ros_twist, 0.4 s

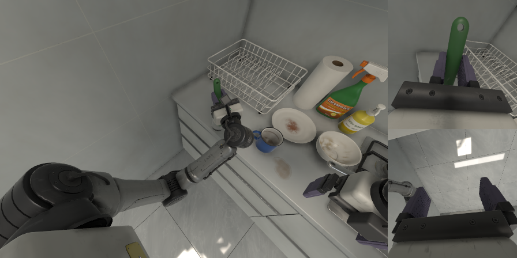R 431 -126 268, 0 0 -100, 0 -100 0, 94. L 533 283 203, 41 91 4, 90 -41 15, 24. Camera 206 51 603, 35 39 -85, 75 -67 0

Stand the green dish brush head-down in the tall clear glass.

right_twist: {linear: {x: 0.000, y: 0.000, z: 0.000}, angular: {x: 0.00, y: 0.00, z: 0.00}}
right_gripper: {position: 0.094}
left_twist: {linear: {x: -0.001, y: 0.000, z: -0.020}, angular: {x: -0.01, y: 0.00, z: 0.00}}
left_gripper: {position: 0.020}
